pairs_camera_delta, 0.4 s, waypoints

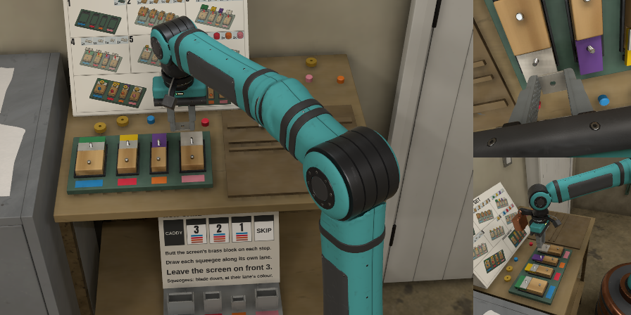R -119 -73 1736, 1 72 69, -100 5 -3, 31. Camera 1211, -1 -73 -69

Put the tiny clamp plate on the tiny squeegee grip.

position x=-53 y=+23 z=-13 rotation rx=-0.3 ry=-0.2 rz=+0.3 grip=-31
